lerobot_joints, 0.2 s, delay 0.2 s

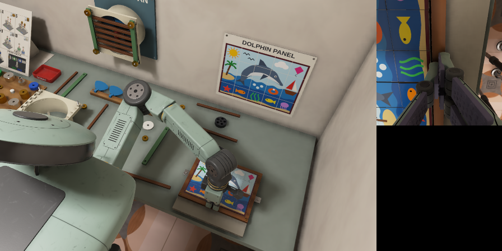R joints -8 109 79 124 68 88 -28, 426 -321 38, 1 0 -100, -100 0 -1, 0. Torso joints 591. Base. Camera -91 -403 1040, 61 23 -76, 39 -92 4
{"j1.pos": -8.0, "j2.pos": 109.3, "j3.pos": 79.2, "j4.pos": 124.4, "j5.pos": 68.4, "j6.pos": 87.6, "j7.pos": -27.7, "grip.pos": 0, "t1.pos": 590.7, "forward.pos": 0.0, "left.pos": 0.0, "turn_left.pos": 0.0}

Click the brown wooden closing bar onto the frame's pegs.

{"j1.pos": -8.3, "j2.pos": 110.3, "j3.pos": 77.4, "j4.pos": 124.0, "j5.pos": 66.7, "j6.pos": 88.5, "j7.pos": -27.6, "grip.pos": 33, "t1.pos": 589.4, "forward.pos": 0.0, "left.pos": -0.1, "turn_left.pos": 0.0}
